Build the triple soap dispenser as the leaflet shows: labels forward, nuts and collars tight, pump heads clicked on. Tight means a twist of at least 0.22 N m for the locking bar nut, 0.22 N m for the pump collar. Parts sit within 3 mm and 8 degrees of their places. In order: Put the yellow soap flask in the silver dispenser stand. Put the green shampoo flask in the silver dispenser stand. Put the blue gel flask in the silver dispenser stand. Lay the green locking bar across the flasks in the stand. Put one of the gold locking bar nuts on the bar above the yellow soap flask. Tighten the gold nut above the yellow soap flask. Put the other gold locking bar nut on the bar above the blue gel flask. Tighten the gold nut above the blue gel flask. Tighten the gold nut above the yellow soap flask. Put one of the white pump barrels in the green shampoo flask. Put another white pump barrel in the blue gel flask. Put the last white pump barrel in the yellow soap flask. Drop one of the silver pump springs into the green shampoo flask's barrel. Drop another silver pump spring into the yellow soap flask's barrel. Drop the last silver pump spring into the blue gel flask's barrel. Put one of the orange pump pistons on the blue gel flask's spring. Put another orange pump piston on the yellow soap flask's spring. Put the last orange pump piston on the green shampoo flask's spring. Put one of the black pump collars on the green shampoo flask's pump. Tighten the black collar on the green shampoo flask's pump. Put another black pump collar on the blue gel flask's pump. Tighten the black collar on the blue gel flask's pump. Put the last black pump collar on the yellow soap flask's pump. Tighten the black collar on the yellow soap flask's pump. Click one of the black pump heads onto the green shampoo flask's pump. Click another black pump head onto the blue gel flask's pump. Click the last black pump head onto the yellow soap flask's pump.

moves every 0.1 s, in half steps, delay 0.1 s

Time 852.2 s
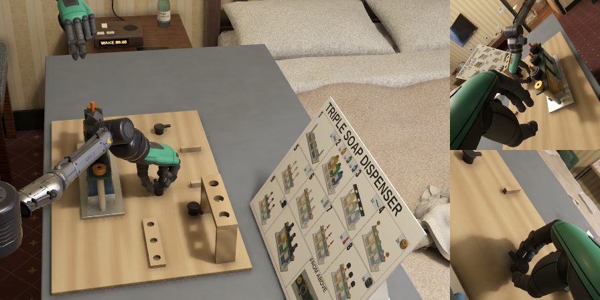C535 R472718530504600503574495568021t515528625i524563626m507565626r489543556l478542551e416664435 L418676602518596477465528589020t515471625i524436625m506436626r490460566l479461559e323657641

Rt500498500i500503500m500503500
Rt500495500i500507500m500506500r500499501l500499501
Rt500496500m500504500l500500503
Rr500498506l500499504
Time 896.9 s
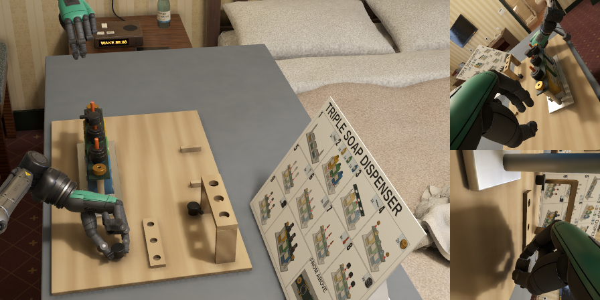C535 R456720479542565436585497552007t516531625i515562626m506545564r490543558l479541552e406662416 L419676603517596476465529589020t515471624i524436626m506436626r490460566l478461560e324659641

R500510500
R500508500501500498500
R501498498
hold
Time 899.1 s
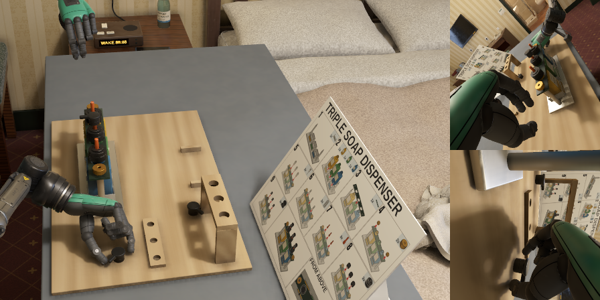C535 R456721479543565437585494552026t515517624i515573625m506544573r490541564l478540557e406663415 L418676603517596476465529589020t515471624i524436626m506436626r490460566l478461560e324659641

Rt500502500r500499501l500500502
hold
Rr500499501
R499496502l501499501
R495490504
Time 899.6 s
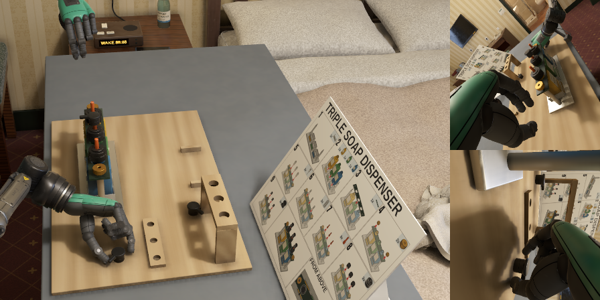C535 R456721479543565437585494552023t515520624i515573625m506544574r490540566l478540559e406663415 L418676603517596476465529589020t515471624i524436626m506436626r490460566l478461560e324659641

R493480510
R491472513
R490468515
R489466517
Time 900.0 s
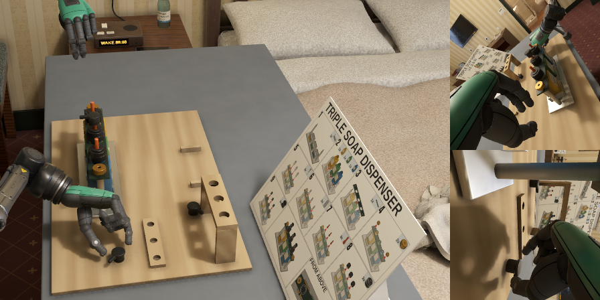C535 R454717481543565437585494552023t515521624i515573625m506544574r490540566l479539560e407662416 L418676603517596476465529589020t515471624i524436626m506436626r490460566l478461560e324659641

R490470515
R493478510
R495486504
hold
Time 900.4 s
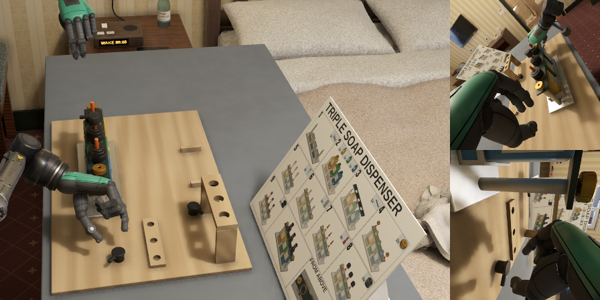C535 R453711484543565437585494552023t515521624i515573625m506544574r490540566l479539560e408661418 L418676603517596476465529589020t515471624i524436626m506436626r490460566l478461560e324659641

R499498502
hold
hold
Rt500499501i500501501m500500501
Rt500492502i501509502m499501510
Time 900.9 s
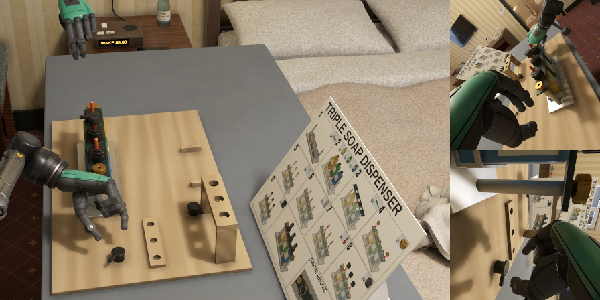C535 R453711484543565437585494552023t515520624i515573625m506544574r490540566l479539560e408660418 L419676603517596476465529589020t515471624i524436626m506436626r490460566l478461560e324659641

Rt500481502i503520502m498512533
Rt500473499i507525499m497541547
Rt501476497i506519497m500554538
Ri506511497m502548516
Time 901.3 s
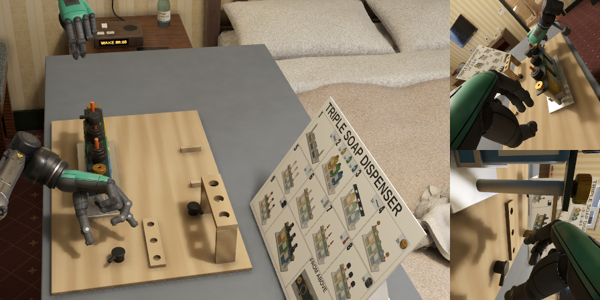C535 R453711484543565437585494552071t515497625i520597627m504568619r490540566l479539560e408660418 L418676603517596476465529589020t515471624i524436626m506436626r490460566l478461560e324659641

Ri503508498m503527502
Rm501511499
hold
R499498497502496501500t500505502i500494501m500494500
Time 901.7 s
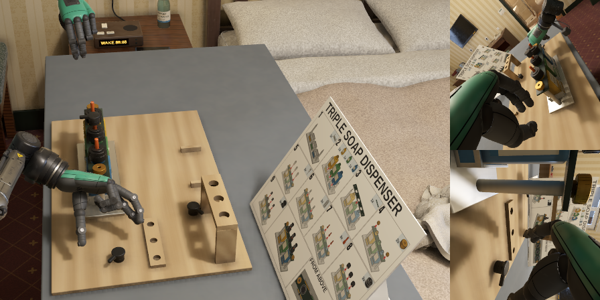C535 R453711484543565437585494552096t515488623i524605624m506606626r490540566l479539560e408660418 L418676603517596476465529589020t515471624i524436626m506436626r490460566l478461560e324659641

R499498497505490503500t500511502i500488501m500488500
R499498493509478505500t499511501i500486501m500489500
R499498488514464507500t500511500i500489500m500489500
R498498486520452510500i500489500m500488500
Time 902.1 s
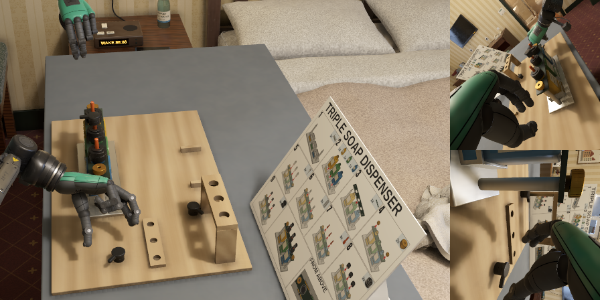C535 R453711483548569446579494562081t515497625i524592626m506595626r490540566l479539560e404660413 L419676603517596476465529589020t515471624i524436626m506436626r490460566l478461560e324659641

R499498484523442516500i500490500m500488500
R502498483522438518500t499503499i500489500m500488500
R504498484519442519500t499509500i500489500m500488500
R504498484518446518500t500511500i500495500m500494500
